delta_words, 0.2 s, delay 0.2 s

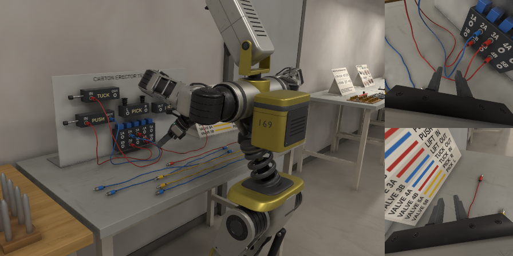R 225 391 1677, 12 70 70, 98 0 -17, 24. L -129 442 1329, -71 70 4, 6 0 100, 31. Base. Camera 526, 1 27 96, 100 -2 0

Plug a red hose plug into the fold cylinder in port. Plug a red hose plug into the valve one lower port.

R right 74 down 37 away 38 cw 18 L right 22 down 14 near 20 ccw 13 B500500500
